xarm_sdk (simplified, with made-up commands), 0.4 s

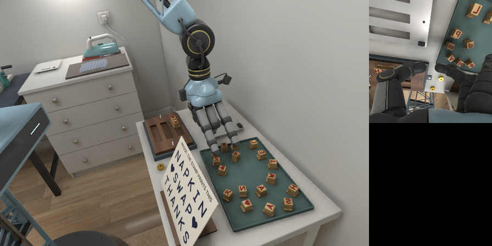R 650 178 74, 1 -1 -100, 33 -94 1, 19, tips 0 -22 158, 30 125 157, 0 20 160, -30 118 163. Base. Camera 583 -400 502, 1 82 -57, 99 -9 -12
arm.set_servo_cartesian([650.0, 178.3, 74.5, 179.5, -0.3, 19.4])
arm.set_gripper_position(104)
arm.move_thumb(0.0, -21.9, 158.2)
arm.move_index(30.3, 124.7, 157.0)
arm.move_middle(0.0, 19.9, 159.9)
arm.move_ring(-30.3, 118.0, 162.9)
base.move(0.0, 0.0, 0.0)

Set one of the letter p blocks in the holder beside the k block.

arm.set_servo_cartesian([695.8, 124.8, 72.8, 178.3, 0.1, -22.2])
arm.set_gripper_position(103)
arm.move_thumb(0.0, -22.5, 158.3)
arm.move_index(30.3, 125.0, 157.2)
arm.move_middle(0.0, 20.1, 159.9)
arm.move_ring(-30.3, 124.5, 156.8)
base.move(-0.1, 0.0, 0.0)
